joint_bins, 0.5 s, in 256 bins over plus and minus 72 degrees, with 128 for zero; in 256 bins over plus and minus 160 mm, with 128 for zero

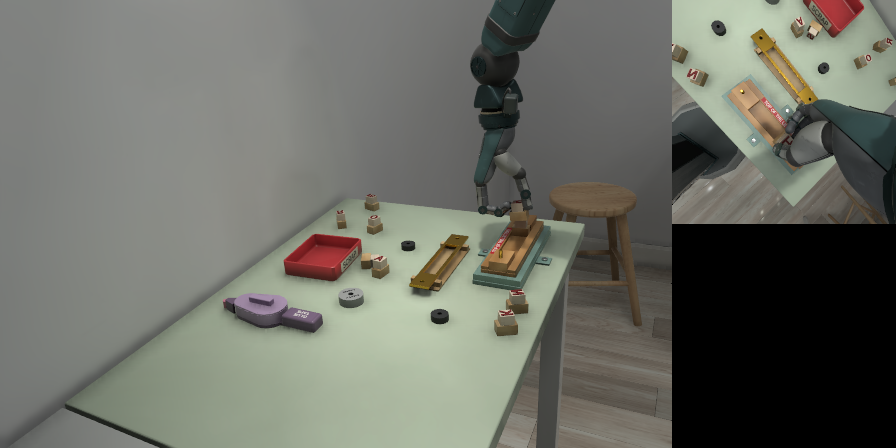R joints 38 33 115 39 -36, 346 -237 89, -67 9 -73, 74 1 -68, 10, tips 17 46 122, 23 71 98, 5 73 104. Torso joints 652. Base. Camera 313 731 473, 33 -86 -39, -94 -32 -10

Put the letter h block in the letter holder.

128 132 127 124 125 0 128 128 128 128 128 128 128 128 128 128 128 128 128
